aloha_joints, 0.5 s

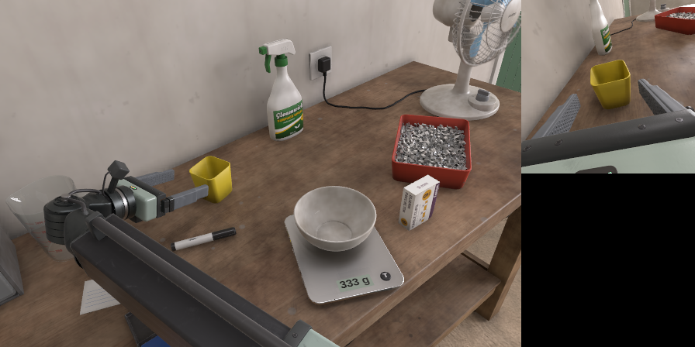R joints 28 316 -70 -90 -90, 680 -601 960, -43 -83 -35, -89 46 0, 98. Torso joints 550. Camera 340 -5 1462, 21 -77 -60, -98 -19 -11
[0.483, 0.316, -1.215, -1.568, -1.577, 0.89, 0.550]

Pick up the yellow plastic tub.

[0.482, 0.317, -1.224, -1.569, -1.577, 0.89, 0.539]
